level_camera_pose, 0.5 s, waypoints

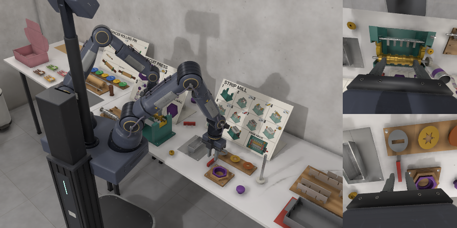R 204 1098 1219, 0 100 0, 74 0 -67, 29. L -94 1003 1486, 0 100 0, -74 0 67, 75. Base. Camera 1148, 0 57 82, 100 0 0
R551774555500600500574500433029 L476751621500600500426500567075 B500500500

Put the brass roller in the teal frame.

R551775555500600500574500433029 L477754622500600500426500567065
